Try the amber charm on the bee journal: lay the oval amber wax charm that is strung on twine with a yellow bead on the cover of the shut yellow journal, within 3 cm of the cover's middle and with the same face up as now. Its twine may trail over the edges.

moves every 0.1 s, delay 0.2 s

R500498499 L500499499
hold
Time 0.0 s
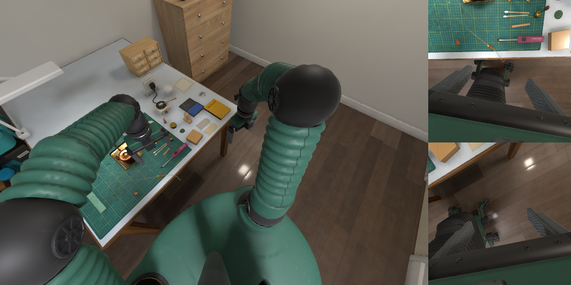C560 R529663355500600500581500559110e532543296 L441646322500600500581500559110e449549249

Le494500500
hold
L499498498e493501499
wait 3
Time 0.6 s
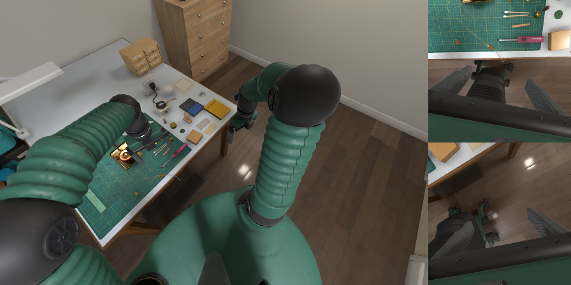C560 R529663355500600500581500559110e532543295 L441646321500600500581500559110e447549249

hold
B501500503
B503500512
B506499526
B509499540
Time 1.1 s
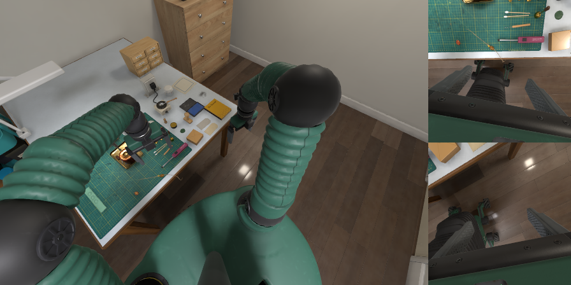C560 R529663355500600500581500559110e532543296 L441646322500600500581500559110e446549249

B512499552
B514499561
B515498568
B516498571
B516499570
